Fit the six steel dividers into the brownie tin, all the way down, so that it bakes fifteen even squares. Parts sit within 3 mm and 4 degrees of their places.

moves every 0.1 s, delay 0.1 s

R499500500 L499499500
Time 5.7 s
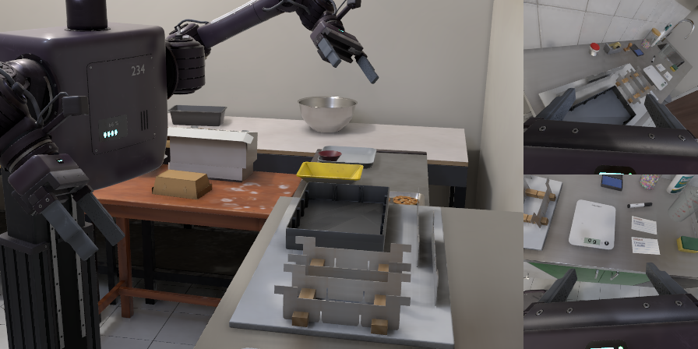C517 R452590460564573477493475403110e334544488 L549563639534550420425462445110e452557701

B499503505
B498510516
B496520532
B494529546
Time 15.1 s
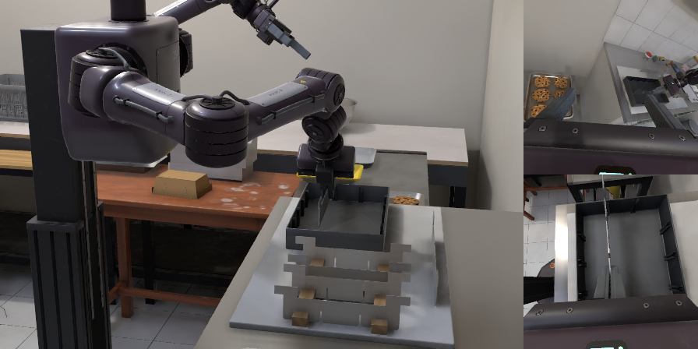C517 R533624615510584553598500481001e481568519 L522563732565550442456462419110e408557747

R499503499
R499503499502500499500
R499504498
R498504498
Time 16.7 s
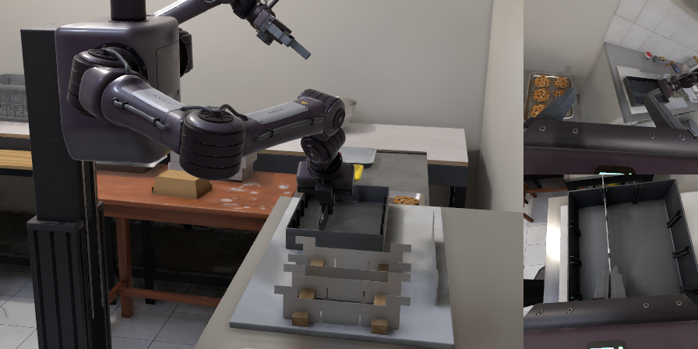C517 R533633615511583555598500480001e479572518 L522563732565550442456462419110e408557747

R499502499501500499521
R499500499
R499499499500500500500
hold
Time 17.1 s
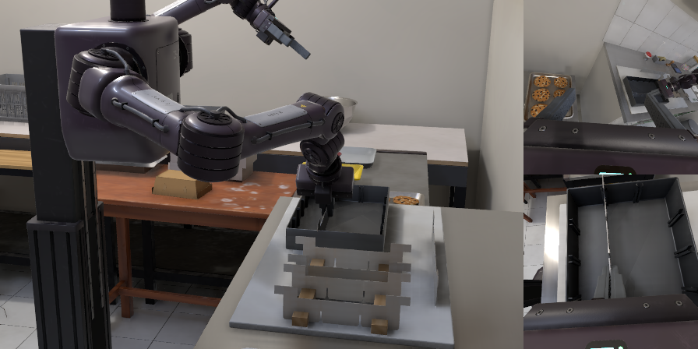C517 R533634615512582555598499480001e479573518 L522563732565550442456462419110e408557747

hold
hold
hold
hold
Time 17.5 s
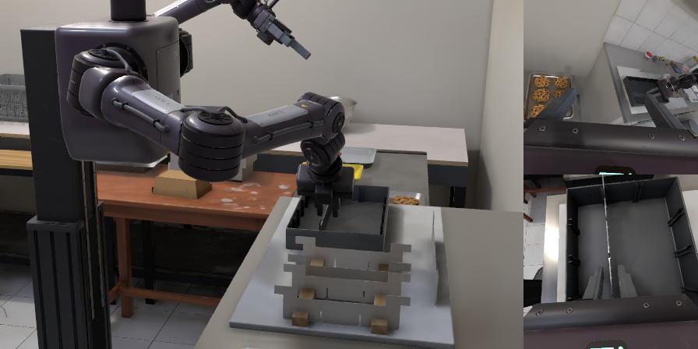C517 R533634615511583555598500480022e479573518 L522563732565550442456462419110e408557747

hold
R499493499
R499486499
R499475498
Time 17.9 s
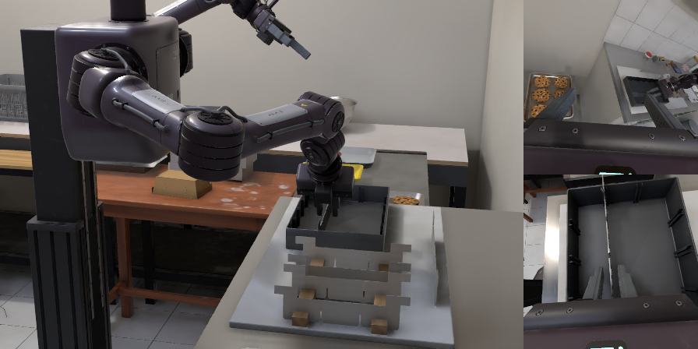C517 R533633615511583555598500480022e479572518 L522563732565550442456462419110e408557747

R501467495
R508468486
R516474476
R523485467
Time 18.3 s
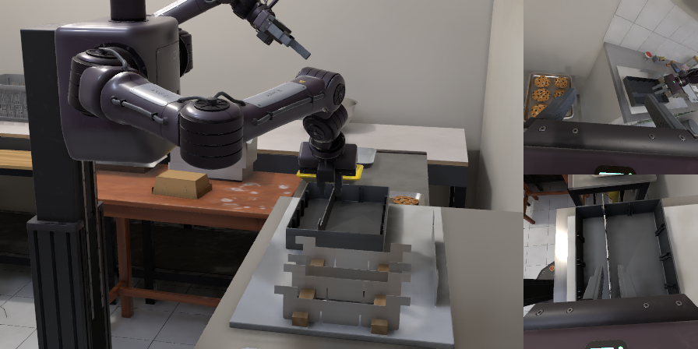C517 R535621612512583555598499480022e479567517 L522563732565550442456462419110e408557747

R528494461
R530499459
R529500459501500500500
R529499459
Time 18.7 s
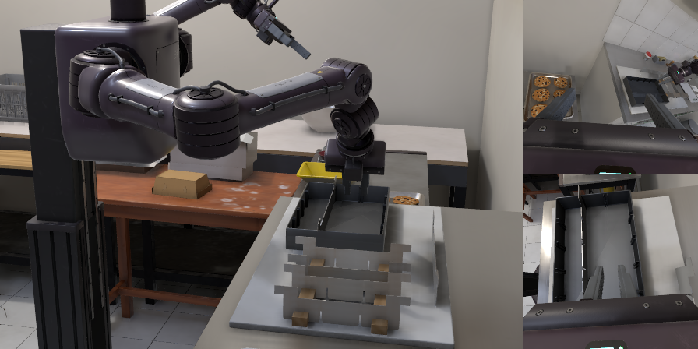C517 R547617596511582555598500480022e478563516 L522563732565550442456462419110e408557747

R529500459
R529500459e512486511
R528500460e514478514
R529500460e517476522
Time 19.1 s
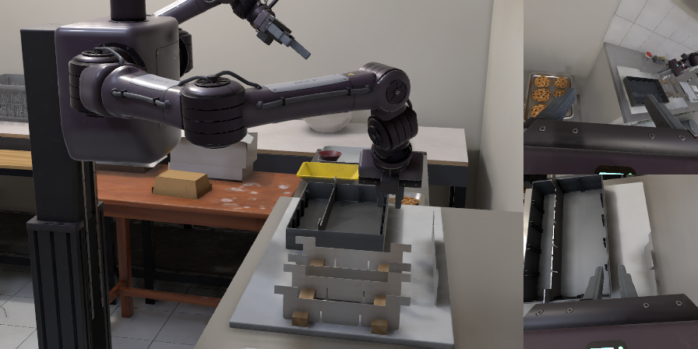C517 R561617578511582556598500481022e481559518 L522563732565550442456462418110e408557747

R528502461500500500500e522480531
R524507466e523489534
R519510473e519497531
R510512483e512504519
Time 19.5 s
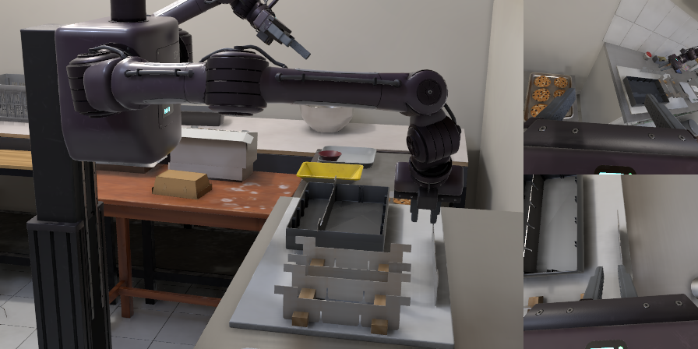C517 R573618562510582557598501481022e489550530 L522563732565550442456462418110e408557747

R502511493e505507509
R498507498e502505504
Re501502503
R498501500
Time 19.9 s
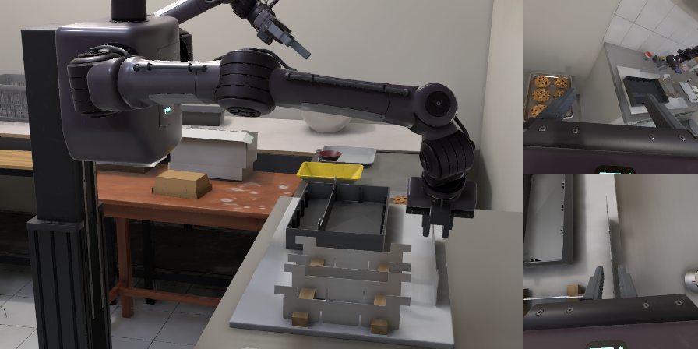C517 R577623557511582557598501481022e492551535 L522563732565550442456462419110e408557747

hold
hold
hold
R498505499500500499500
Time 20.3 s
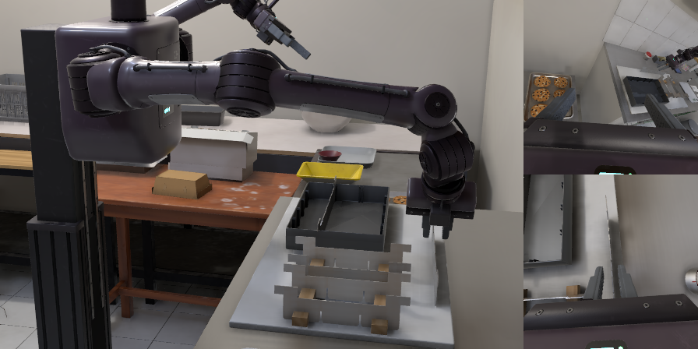C517 R577623558511582556598501481022e492552535 L522563732565550442456462419110e408557747

R499511499
R499518499
R499522500499500500478
R498519500
